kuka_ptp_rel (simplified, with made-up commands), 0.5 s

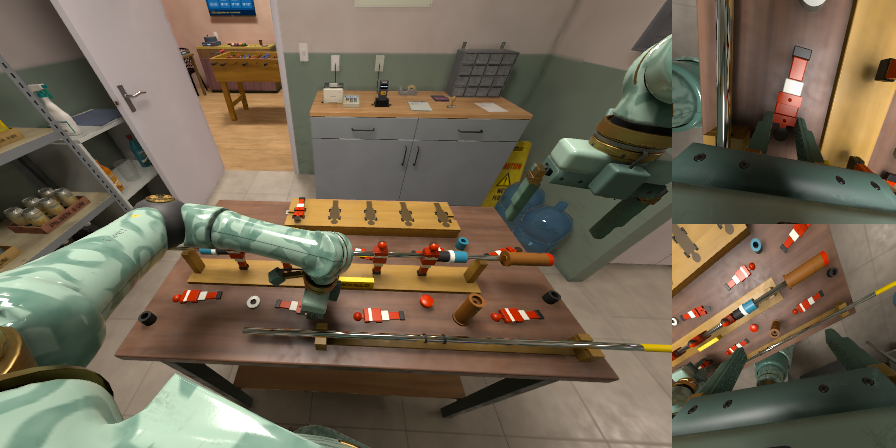R joints 125 38 -111 91 147 -107 82, 501 -216 283, 0 0 -100, 0 -100 0, 110. L joints 72 37 -92 119 106 -117 45, 348 162 20, -4 18 -98, 98 21 -1, 30. Torso joints 369. Base. Head 20 44. Camera 133 28 530, 68 24 -69, 34 -94 0

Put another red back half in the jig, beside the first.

R: PTP_REL {A1 -0.12, A2 0.02, A3 0.00, A4 0.06, A5 -0.14, A6 0.11, A7 -0.02}
L: PTP_REL {A1 7.24, A2 1.33, A3 2.49, A4 5.05, A5 10.97, A6 -5.04, A7 -0.79}
L: GRIP(22.2)
SET_torso({t1 0.9})
